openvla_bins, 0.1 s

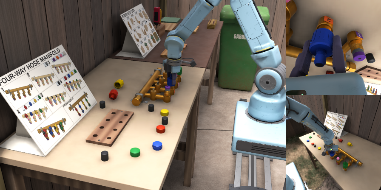R 142 -63 1484, 0 90 44, 39 41 -83, 36. Camera 662, 0 -90 -44

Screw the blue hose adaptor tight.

125 128 128 128 169 148 101
